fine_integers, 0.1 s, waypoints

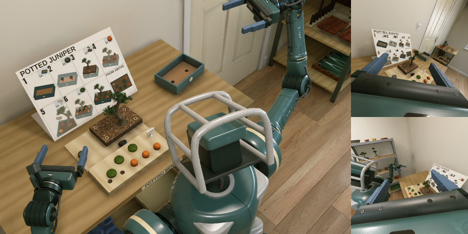R 297 -373 1325, 35 93 -8, 94 -34 10, 110. L 404 229 1107, 66 -75 -7, -75 -66 4, 110. Base. Camera -283 448 1957, 48 -47 -74, -70 -72 0
29667,-37281,132511,-15005,-11550,-14845,11000,40445,22939,110664,17907,-7686,16413,11000,0,0,0

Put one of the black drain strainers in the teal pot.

32440,-33002,129511,-16836,-11264,-15108,7000,40458,22957,110656,17912,-7683,16411,11000,13,-10,-1
